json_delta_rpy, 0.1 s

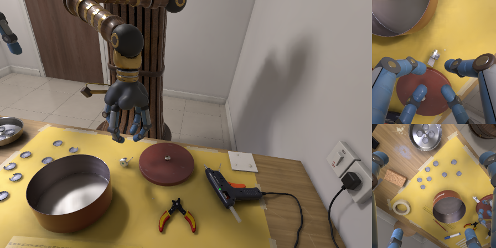R 790 -140 380, 0 0 -100, 0 100 0, 195, tips 0 -110 179, 109 0 179, 0 109 179, -109 0 179. L 736 204 127, 16 1 -99, -27 -96 -5, 51, tips 0 39 178, 32 0 177, 0 -32 177, -32 0 177. Camera 1242 381 559, -82 1 -58, -8 99 13

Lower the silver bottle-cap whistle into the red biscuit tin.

{"left": {"position": {"x": 0.9, "y": -0.4, "z": -9.9}, "grip": 0.19, "thumb": {"thumb_x": 0.0, "thumb_y": -8.2, "thumb_z": -3.3}, "index": {"index_x": -11.2, "index_y": 0.0, "index_z": -4.9}, "middle": {"middle_x": 0.0, "middle_y": 10.7, "middle_z": -4.9}, "ring": {"ring_x": 10.7, "ring_y": 0.0, "ring_z": -4.9}}}
